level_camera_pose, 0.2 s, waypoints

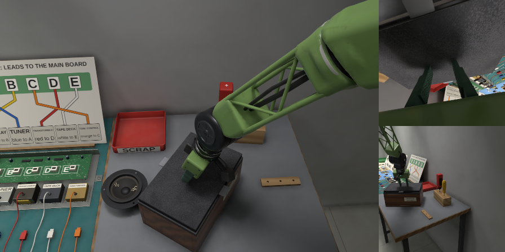R -12 698 493, -29 94 17, -51 0 -86, 44. Base. Camera 840, -2 72 69, 100 2 0
R497675373471594517449500414044 B500500500

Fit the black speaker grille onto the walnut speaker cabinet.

R495670374472595517449500414037
